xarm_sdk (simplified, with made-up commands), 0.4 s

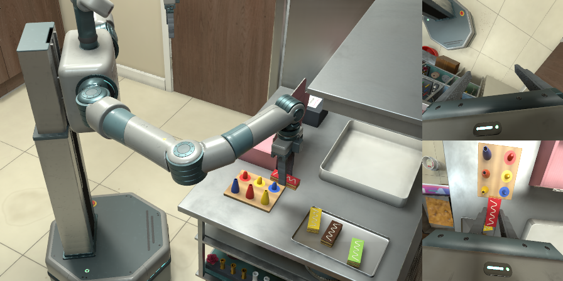R 653 -463 957, 4 -4 -100, 64 77 0, 34. L 359 483 1037, 0 0 -100, 0 100 0, 128. Base. Camera 255 -1600 2040, 11 78 -62, 99 -13 0
right.set_servo_cartesian([653.2, -463.3, 957.0, -179.9, 3.3, 140.4])
right.set_gripper_position(224)
left.set_servo_cartesian([358.8, 483.1, 1036.9, -179.9, -0.1, -180.0])
left.set_gripper_position(850)
base.move(0.0, 0.0, 0.0)

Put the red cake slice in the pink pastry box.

right.set_servo_cartesian([561.0, -373.4, 955.9, -180.2, 0.5, 142.2])
right.set_gripper_position(222)
left.set_servo_cartesian([359.0, 483.4, 1036.8, -179.9, -0.2, -180.0])
base.move(-0.1, 0.0, 0.0)
